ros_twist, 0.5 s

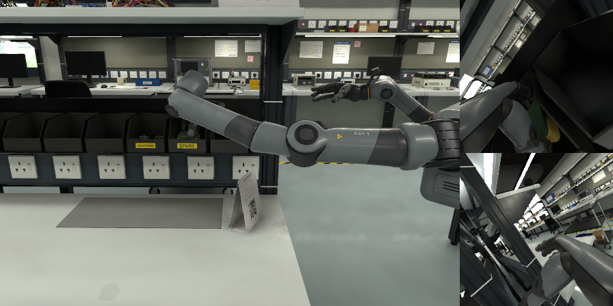R 559 -90 343, 36 89 -29, 93 -34 14, 96, tips 17 -13 122, 29 106 124, 6 107 125, -18 107 121. L 741 408 247, 28 3 -96, -69 71 -18, 72, tips 16 -1 123, 27 -89 125, 6 -90 125, -16 -82 121. Camera -109 1066 526, 68 -67 -30, -70 -71 0

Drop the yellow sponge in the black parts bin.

right_twist: {linear: {x: 0.000, y: 0.000, z: 0.000}, angular: {x: 0.00, y: 0.00, z: 0.00}}
right_gripper: {position: 0.096}
right_thumb: {thumb_x: 0.000, thumb_y: 0.000, thumb_z: 0.000}
right_index: {index_x: 0.000, index_y: 0.000, index_z: 0.000}
right_middle: {middle_x: 0.000, middle_y: 0.000, middle_z: 0.000}
right_ring: {ring_x: 0.000, ring_y: 0.000, ring_z: 0.000}
left_twist: {linear: {x: 0.000, y: 0.000, z: 0.000}, angular: {x: 0.00, y: 0.00, z: 0.00}}
left_gripper: {position: 0.057}
left_thumb: {thumb_x: 0.000, thumb_y: 0.000, thumb_z: 0.000}
left_index: {index_x: 0.000, index_y: 0.000, index_z: 0.000}
left_middle: {middle_x: 0.000, middle_y: 0.000, middle_z: 0.000}
left_ring: {ring_x: 0.000, ring_y: 0.000, ring_z: 0.000}
